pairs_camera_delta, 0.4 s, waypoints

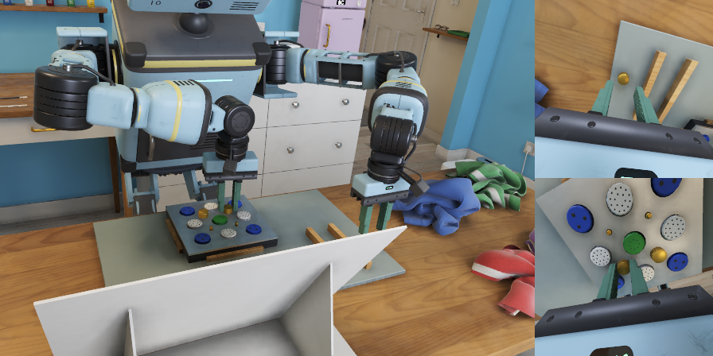R -88 60 1002, -9 89 44, -96 5 -29, 20. L 221 104 951, -7 89 44, -91 13 -40, 35. Base. Camera 557, 8 -89 -44

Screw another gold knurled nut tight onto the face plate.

R: position x=+0 y=-1 z=-1 rotation rx=-5.0 ry=+47.2 rz=+23.4 grip=-10 | L: position x=+0 y=-2 z=-1 rotation rx=-0.1 ry=+0.0 rz=+0.0 | base forward=+0 left=+0 turn_left=+0.0
